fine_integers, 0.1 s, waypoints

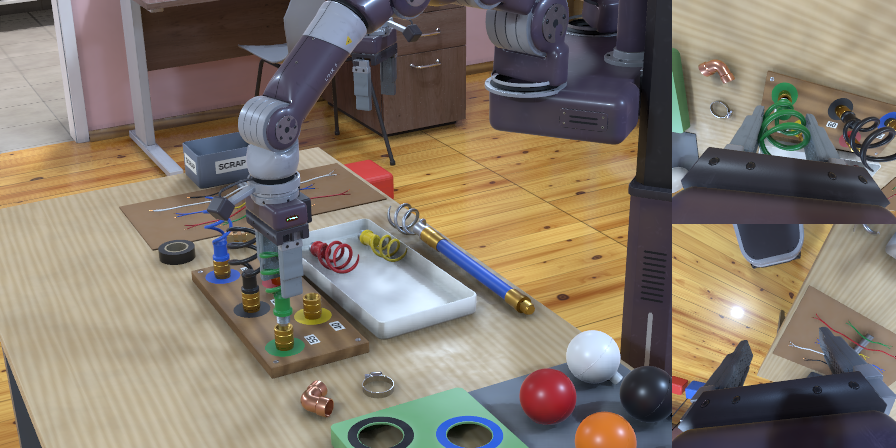R 413 27 178, 0 0 -100, 0 100 0, 94. L 234 687 126, 0 0 -100, 84 -54 0, 55. Camera -513 1854 803, 45 -80 -40, -88 -47 -4
41329,2705,17753,0,-31396,42,9400,23362,68671,12561,27541,15085,-58,5454

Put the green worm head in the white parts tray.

41280,2675,17777,4,-31407,17,9400,23453,67436,13789,28087,13773,43,4872
